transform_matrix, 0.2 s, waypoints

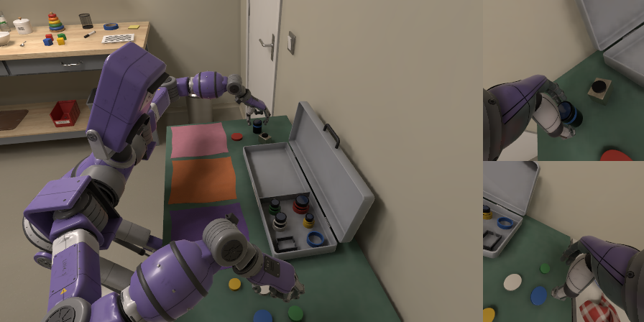R 580 -300 953, 0 0 -100, 100 -1 0, 58, tips 15 10 125, 24 84 126, 6 83 126, -10 41 66. L 504 564 853, 0 0 -100, -97 -26 0, 58, tips 15 -10 124, 24 -83 125, 7 -83 125, -10 -40 66. Base. Camera 535 -638 1613, -7 77 -64, 100 9 0
right matrix: 0.009 1.000 0.002 0.580 1.000 -0.009 0.005 -0.300 0.005 0.002 -1.000 0.953; gripper: 0.058; thumb: 0.015 0.010 0.125; index: 0.024 0.084 0.126; middle: 0.006 0.083 0.126; ring: -0.010 0.041 0.066
left matrix: 0.259 -0.966 -0.001 0.504 -0.966 -0.259 -0.002 0.564 0.002 0.001 -1.000 0.853; gripper: 0.058; thumb: 0.015 -0.010 0.124; index: 0.024 -0.083 0.125; middle: 0.007 -0.083 0.125; ring: -0.010 -0.040 0.066
base: 0.000 0.000 0.000

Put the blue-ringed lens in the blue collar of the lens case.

right gripper: 0.059
left matrix: 0.260 -0.966 -0.001 0.505 -0.966 -0.260 -0.002 0.564 0.002 0.001 -1.000 0.853; gripper: 0.048; thumb: 0.015 -0.016 0.124; index: 0.024 -0.078 0.125; middle: 0.007 -0.078 0.125; ring: -0.010 -0.041 0.065
